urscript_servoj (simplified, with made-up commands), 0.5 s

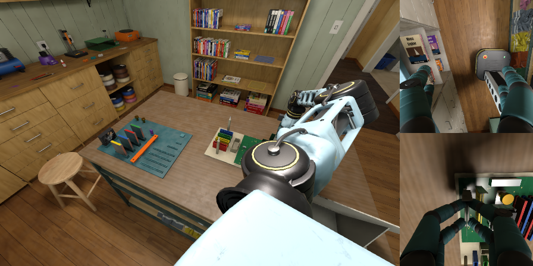R joints 68 111 -116 54 -51 60 11, 70 -762 103, 1 1 -100, -16 99 1, 1, tips 18 -7 130, 19 10 131, -19 9 130, -19 -8 130. L joints 99 104 -96 139 -90 93 -55, 299 356 231, 0 0 -100, 0 -100 0, 112, tips 19 66 131, 19 -66 131, -19 -66 131, -19 66 131. Torso joints 756. Base. Head -55 44. Camera 97 -69 660, 41 -59 -70, -82 -57 0
right: servoj([1.1907, 1.9440, -2.0230, 0.9413, -0.8952, 1.0549, 0.1857])
right: rq_move(252)
right: set_thumb([0.018, -0.007, 0.130])
right: set_index([0.019, 0.010, 0.131])
right: set_middle([-0.019, 0.009, 0.130])
right: set_ring([-0.019, -0.008, 0.130])
left: servoj([1.7194, 1.8105, -1.6794, 2.4215, -1.5689, 1.6175, -0.9580])
left: rq_move(0)
left: set_thumb([0.019, 0.066, 0.131])
left: set_index([0.019, -0.066, 0.131])
left: set_middle([-0.019, -0.066, 0.131])
left: set_ring([-0.019, 0.066, 0.131])
set_torso([0.756])
set_base([0.000, 0.000, 0.0000])
set_head([-0.9583, 0.7686])

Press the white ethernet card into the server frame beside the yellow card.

right: servoj([1.2216, 1.9070, -2.1052, 0.9065, -0.8585, 1.0133, 0.1653])
right: rq_move(255)
right: set_thumb([0.018, 0.016, 0.117])
right: set_index([0.019, -0.026, 0.105])
right: set_middle([-0.019, -0.025, 0.106])
right: set_ring([-0.019, 0.024, 0.107])
left: servoj([1.7190, 1.8093, -1.6796, 2.4216, -1.5700, 1.6179, -0.9568])
